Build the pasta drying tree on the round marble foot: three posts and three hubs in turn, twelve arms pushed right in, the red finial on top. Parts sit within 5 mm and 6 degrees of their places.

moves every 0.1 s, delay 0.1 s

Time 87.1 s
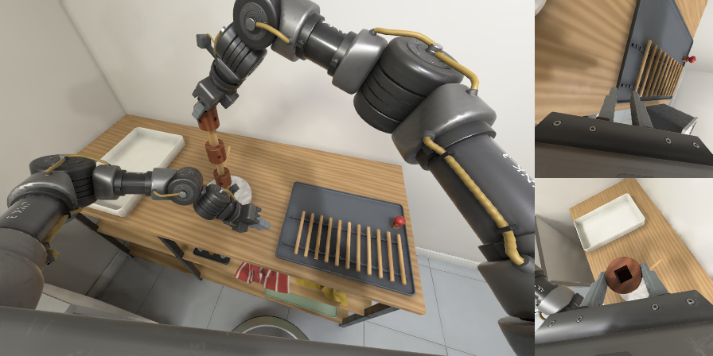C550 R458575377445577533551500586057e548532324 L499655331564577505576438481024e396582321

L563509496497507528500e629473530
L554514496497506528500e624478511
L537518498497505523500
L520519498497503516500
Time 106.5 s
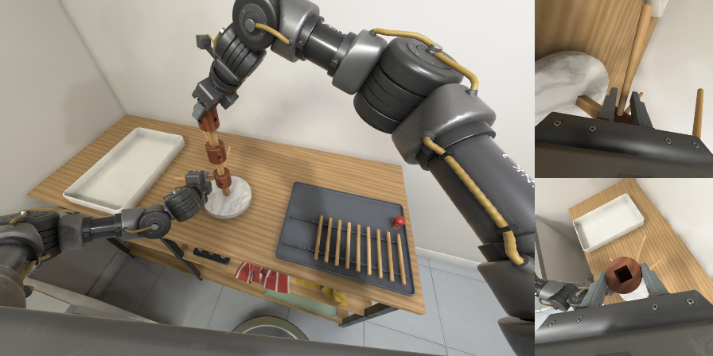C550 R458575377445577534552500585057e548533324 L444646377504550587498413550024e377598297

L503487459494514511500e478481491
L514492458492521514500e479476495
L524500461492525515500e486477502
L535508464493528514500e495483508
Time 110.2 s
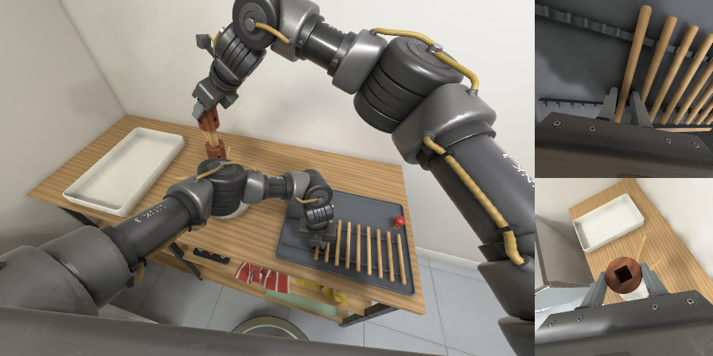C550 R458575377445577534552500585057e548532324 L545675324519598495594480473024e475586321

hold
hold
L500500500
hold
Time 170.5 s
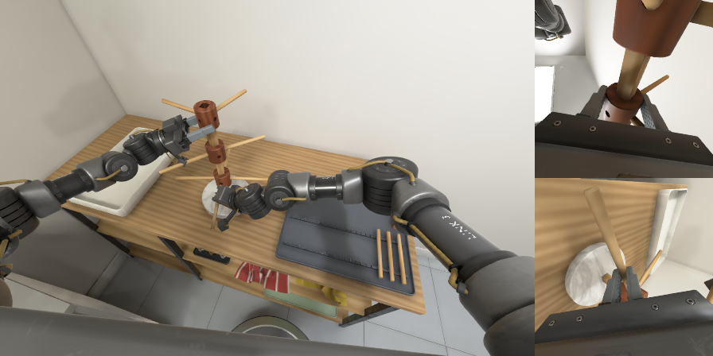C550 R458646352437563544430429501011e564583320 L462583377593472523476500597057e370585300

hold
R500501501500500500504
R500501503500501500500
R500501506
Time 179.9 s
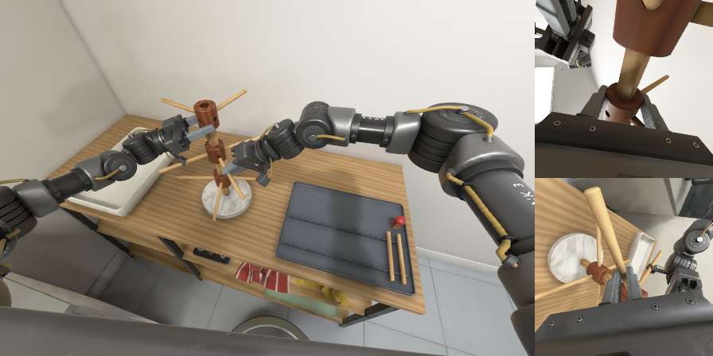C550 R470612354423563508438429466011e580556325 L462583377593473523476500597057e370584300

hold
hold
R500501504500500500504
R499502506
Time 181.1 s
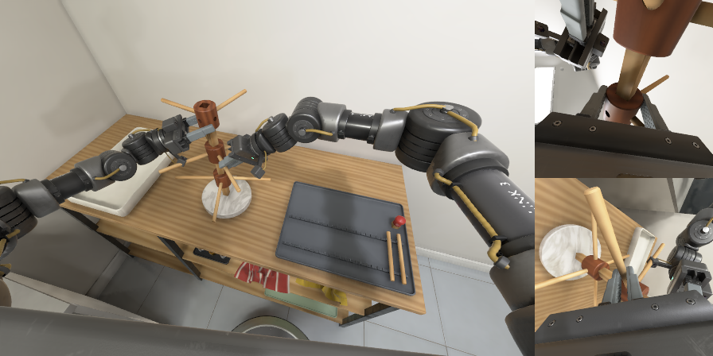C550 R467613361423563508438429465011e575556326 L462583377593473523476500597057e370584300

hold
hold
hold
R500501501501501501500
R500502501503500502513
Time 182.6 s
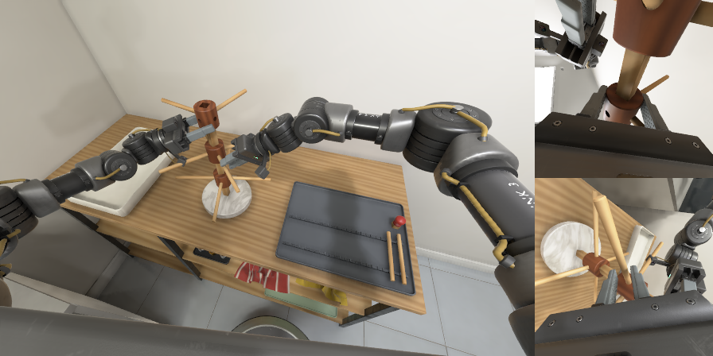C550 R471611360423563510438430464024e579556325 L463583377593472523476500597057e370584300

R565511478501509490500
R566523476501509489500
R565531478501510489500 L499505500499500501500
R564534479501510488500e541502483
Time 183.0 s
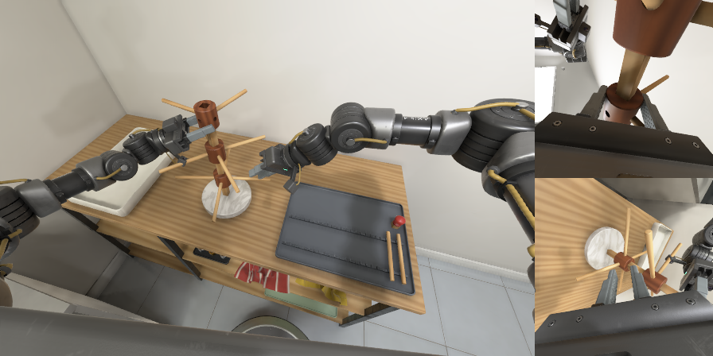C550 R494615352433571520426439470024e597552321 L462583377593472522477499597057e370584300

R564535480500510489500e540504481
R565535480500510489500e538503480
R565534481501510489500
R566534481501510489500
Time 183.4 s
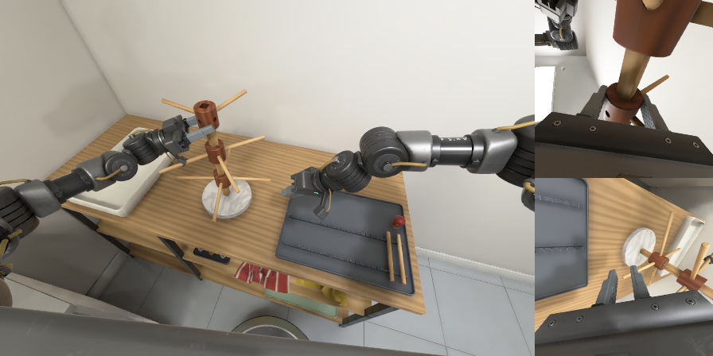C550 R519629344447580529415451481024e613554314 L462583377593472523476500597057e370584300

R567533482501511489500
R567531483501511490500
R568530484501511489500e534508470
R570529484500511489500e534505468
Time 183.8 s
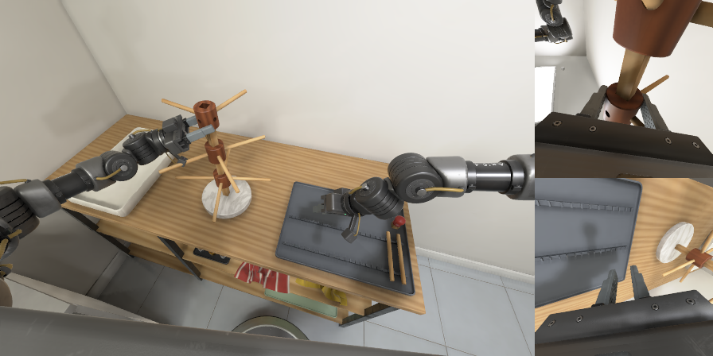C550 R541639338461585536408461491024e627558304 L462583377593472523476500597057e370584300

R570527484500511490500e532504465
R571525483500511490500
R570523483500511490500
R571522483500512490500
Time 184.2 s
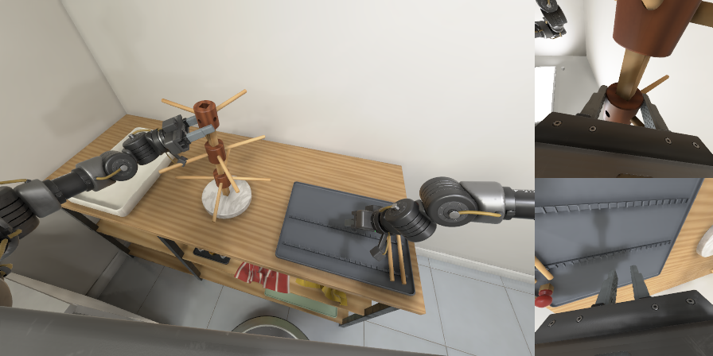C550 R571650330480589542403476506024e640560290 L462583377593472523476500597057e370584300

R571521483500512490500
R569521483500512489500e520502463
R556521486500511490500e513502475
R539520490501509492500
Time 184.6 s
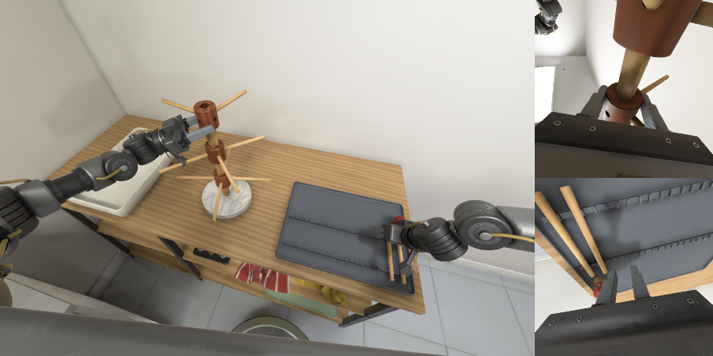C550 R595657324496590543403487519024e649562274 L462583377593472523476500597057e370584300

R520514495
R507506498500502498500
hold
hold
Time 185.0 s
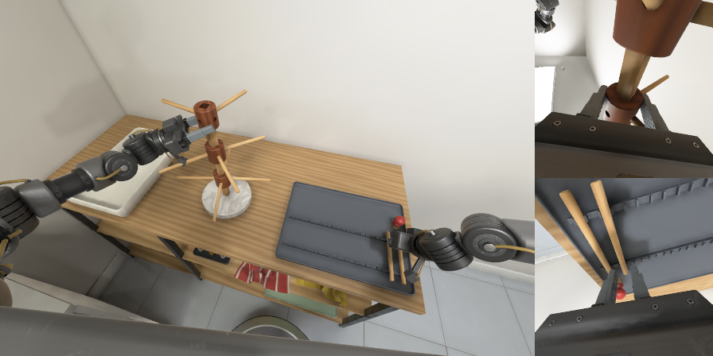C550 R605663321506590544404494527024e651564270 L462583377593472523476500597057e370585300

hold
hold
hold
R499500501
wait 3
R500512502
R500523502
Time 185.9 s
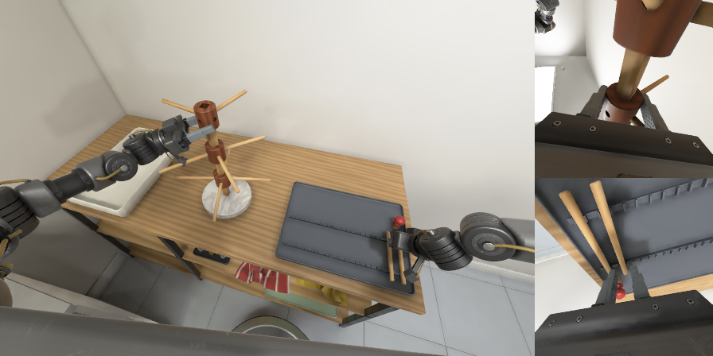C550 R605663321507590544404494527024e651564270 L462583377593472523476500597057e370585300

R500528501
R500523501 L500504501
R500516500
R499510500
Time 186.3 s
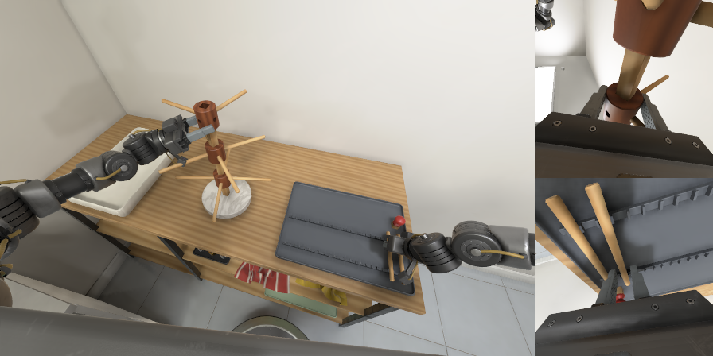C550 R605672322507590543404494527024e649569271 L462583377593472523476500597057e370584300

hold
hold
hold
R500500500500500499476
hold
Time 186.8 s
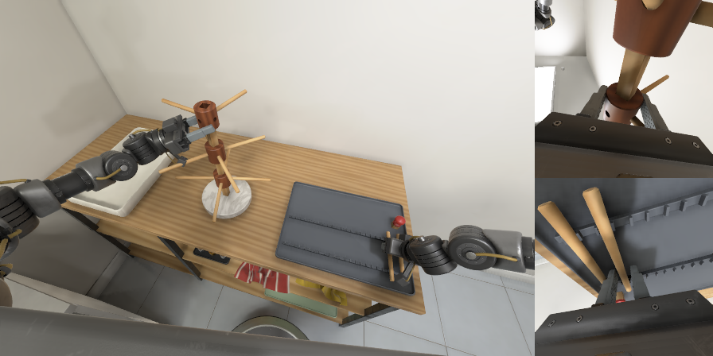C550 R605674322507590544404494527024e649570272 L462583377593473523476500597057e370584300

hold
R500500501
hold
hold
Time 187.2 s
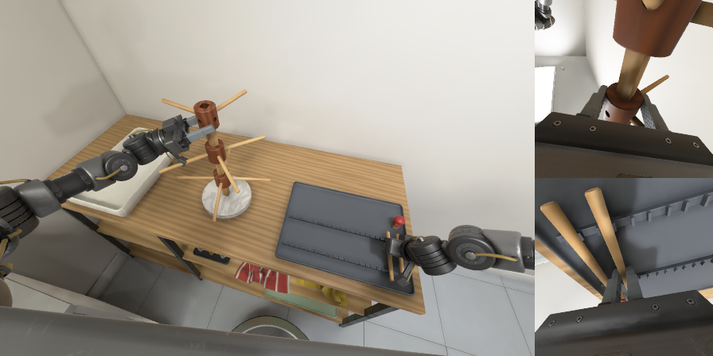C550 R605674322507590544404495527011e649571272 L462583377593473523476500597057e370584300

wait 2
R500489501
R497477501500499501500
R484462506500491502500e504477502
R467456511499482502500
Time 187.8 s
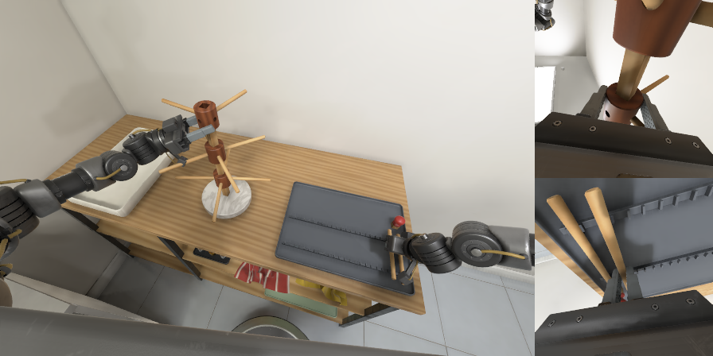C550 R604669322506590544404494526011e650568271 L462583377593473523476500597057e370584300

R451455518499476502500
R441458521500475503500
R436462523500475503500
R436463523501476503500e474479542
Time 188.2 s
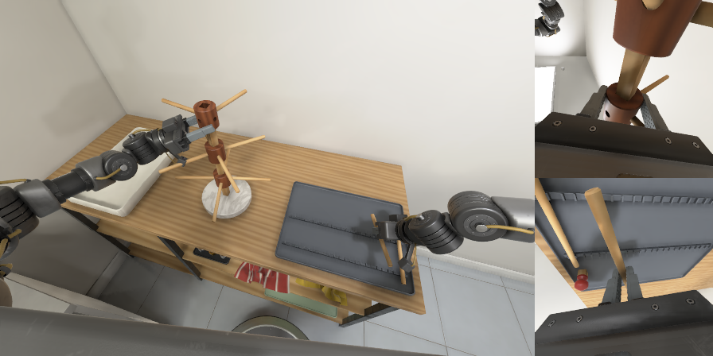C550 R589654327492590544400491501011e648560278 L462583377593473523476500597057e370584300

R436462523501477502500
R437461522502478501500
R438460521502479501500
R439459521502480501500
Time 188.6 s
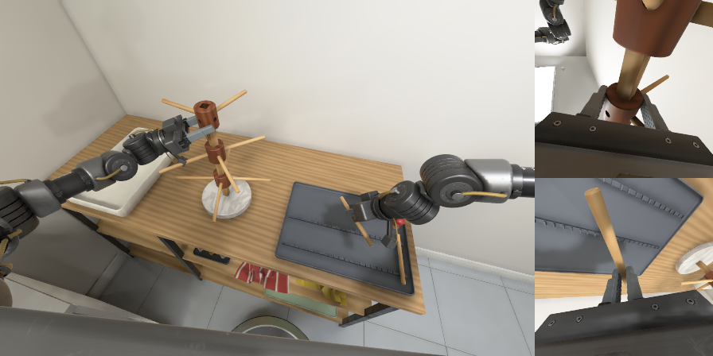C550 R562637336475588540406489467011e637552295 L462583377593473523476500597057e370584300

R439458521502481500500e458469537
R440458521502482499500
R440456520502483499500
R441456519501484499500
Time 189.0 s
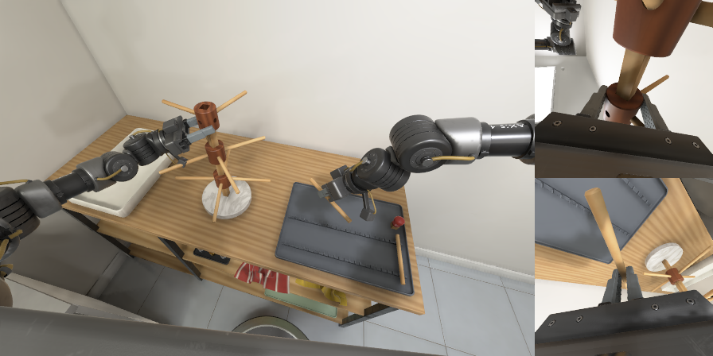C550 R542624343467587536416490447011e622542308 L462584377594473523476500597057e370585300

R442454518502485498500
R444455518502486497500e450464517
R443454518502487497500e447462513
R443454518501488497500
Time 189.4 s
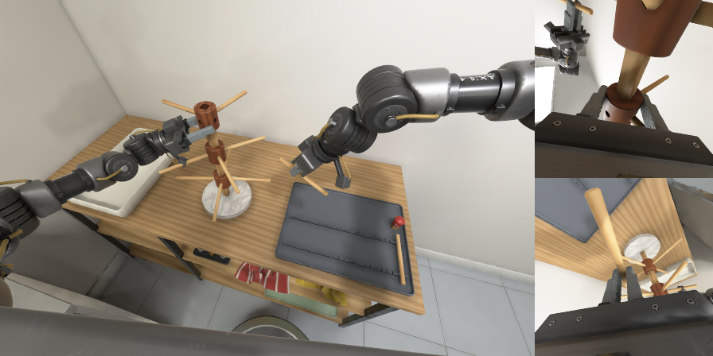C550 R517604351462588530430494429011e603529317 L462584377593473523476500597057e370584300

R442454517501488497500
R442456517502489497500
R442462519502489496500
R443468520502489497500
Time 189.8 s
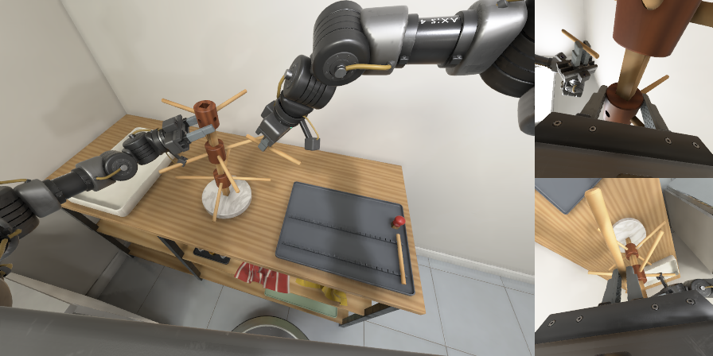C550 R496587357462589525441498419011e582516320 L462583377593473523476500597057e370584300

R456481517501492498500
R473492513
R488500509
R496501505
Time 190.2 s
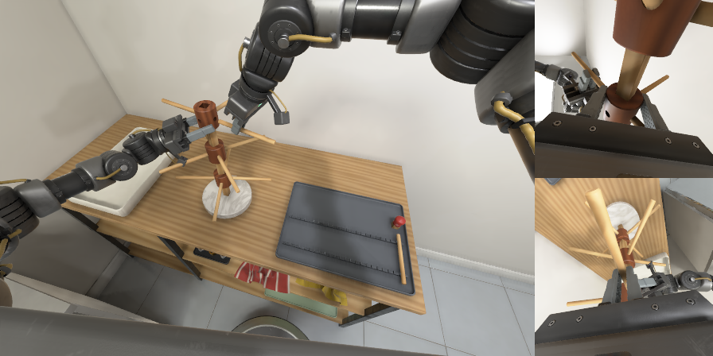C550 R481580362463590523449500414011e563511319 L462583377593472523476500597057e371584300

R499501503
hold
hold
hold
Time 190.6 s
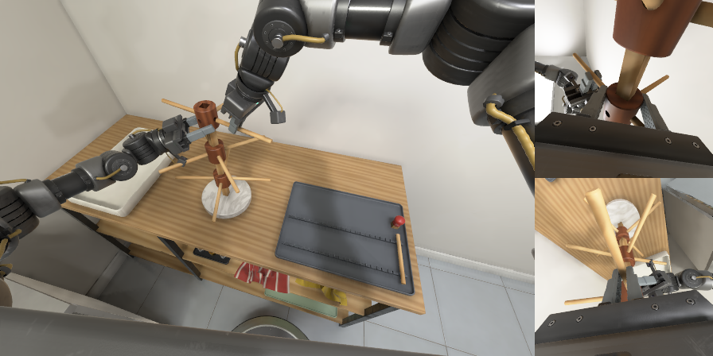C550 R479580364462590523449500414011e560512319 L462583377593473523476500597057e370584300

hold
hold
hold
R502500501
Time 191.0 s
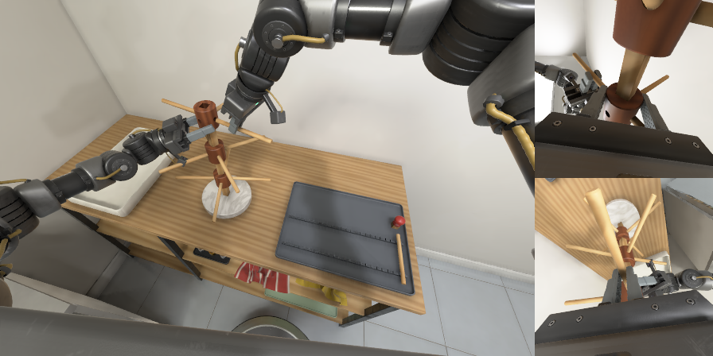C550 R479580364462590523449500414011e560512319 L462583377593473523476500597057e370584300

hold
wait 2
R498501502500500500504
R496501503
R494501504
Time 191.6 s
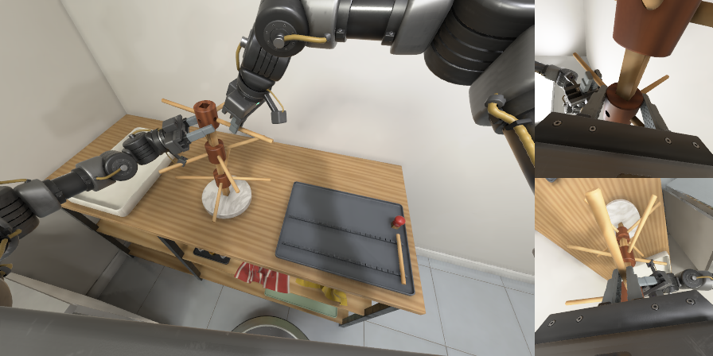C550 R480580364462590523449500414011e561512319 L462583377593473523476500597057e370584300

R492500505
R491500507
R490501507
R490501506
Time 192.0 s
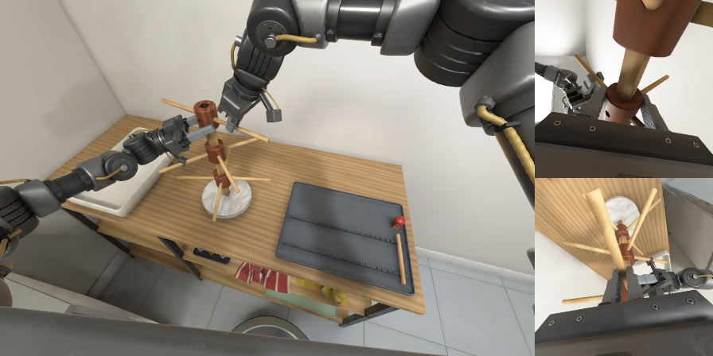C550 R477580365462590523449500414011e557512319 L462583377593473523476500597057e370584300

R491500506
R494500504
R496500503
hold
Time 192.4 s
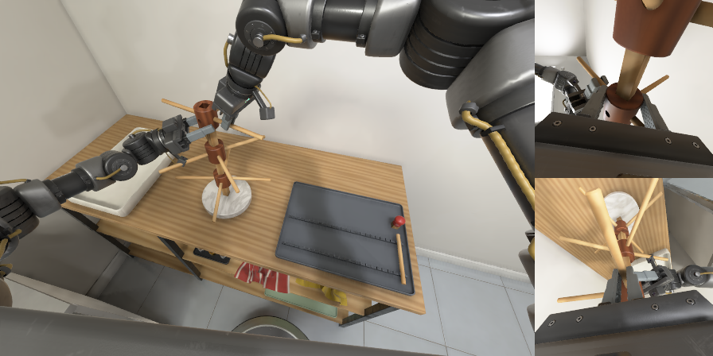C550 R474581367462590523449500414011e553513319 L462583377593472523476500597057e370584300

hold
hold
R500501501501500501500
R499502501501500503513
R500502501501500503500
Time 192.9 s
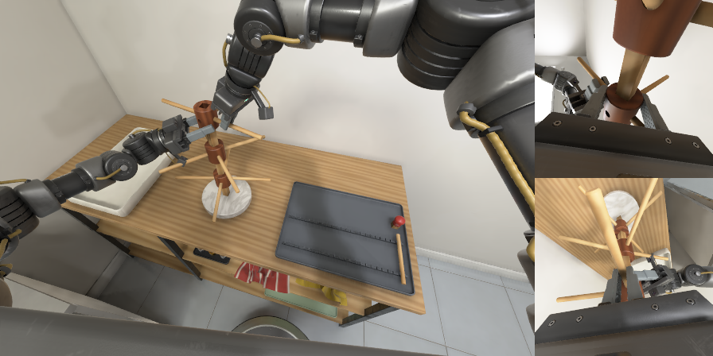C550 R473581368462589523449501414011e553513319 L462583377593473523476500597057e370584300

R500501501
hold
hold
hold
